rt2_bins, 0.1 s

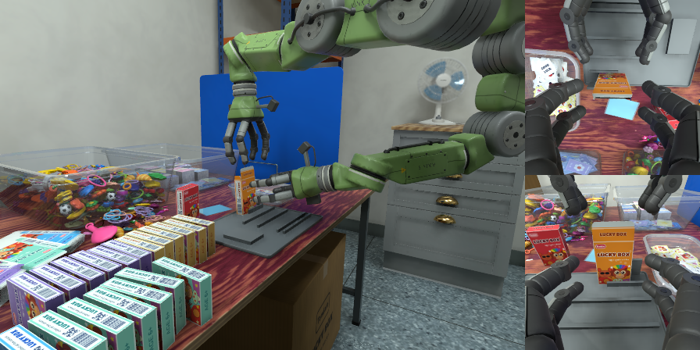R 496 -39 79, 97 0 -26, 0 -100 0, 76, tips 18 -46 147, 18 46 147, -18 46 147, -18 -46 146. L 552 -41 151, -8 0 -100, 0 100 0, 67, tips 18 42 146, 18 -42 146, -18 -42 146, -18 42 147. Base. Camera 98 622 269, 52 -83 -20, -85 -53 1

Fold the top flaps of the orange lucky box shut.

0 134 128 126 128 128 128 129 128 135 127 128 117 127 128 116 127 128 139 127 128 128 128 128 128 128 118 128 128 128 128 128 128 128 128 128 128 128 128 128 128 128
